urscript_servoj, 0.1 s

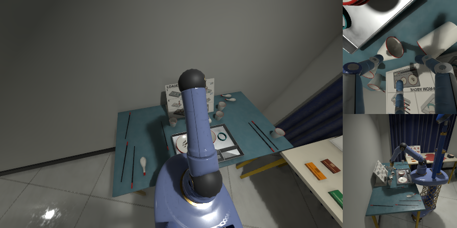R joints -1 45 -28 107 12 19 -56, 511 -237 877, 12 -31 -94, 89 45 -4, 76, tips 0 -48 147, 39 22 148, -39 22 148. Torso joints 583. Base. Camera 14 134 1601, 61 -14 -78, -23 -97 0
servoj([-0.0178, 0.7898, -0.4835, 1.8686, 0.2161, 0.3326, -0.9695])
rq_move(119)
set_thumb([0.000, -0.048, 0.147])
set_index([0.039, 0.022, 0.148])
set_middle([-0.039, 0.022, 0.148])
set_torso([0.583])
set_base([0.000, 0.000, 0.0000])

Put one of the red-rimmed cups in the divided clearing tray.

servoj([0.2124, 0.7307, -0.2816, 1.8708, 0.1502, 0.3320, -1.2840])
rq_move(92)
set_thumb([0.000, -0.053, 0.147])
set_index([0.046, 0.026, 0.147])
set_middle([-0.046, 0.026, 0.147])
set_base([0.000, 0.000, 0.0001])
